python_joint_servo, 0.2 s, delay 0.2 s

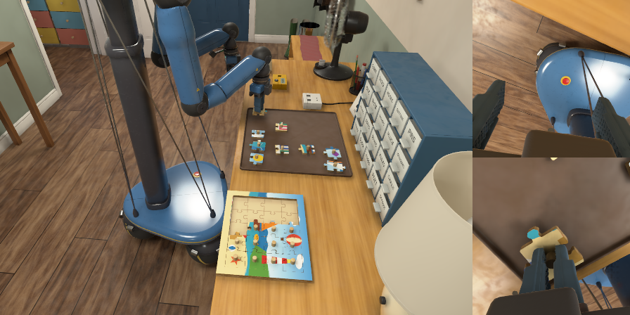R joints -31 0 112 0 -112 69, 376 -35 49, 0 0 -100, -61 -79 0, 11. L joints 10 -21 132 0 -111 -10, 290 250 53, 0 0 -100, 0 -100 0, 94. Torso joints 625. Base. Camera 131 -1174 750, 10 76 -64, 99 -13 0
right.servo_j([-0.549, 0.004, 1.957, -0.002, -1.958, 1.205])
right.gripper.move(0.011)
left.servo_j([0.167, -0.373, 2.307, 0.003, -1.933, -0.166])
left.gripper.move(0.094)
torso.move(0.625)
base.move(0.000, 0.000, 0.000)

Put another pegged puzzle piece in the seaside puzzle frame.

right.servo_j([-0.351, -0.107, 2.096, -0.002, -1.988, 1.006])
right.gripper.move(0.000)
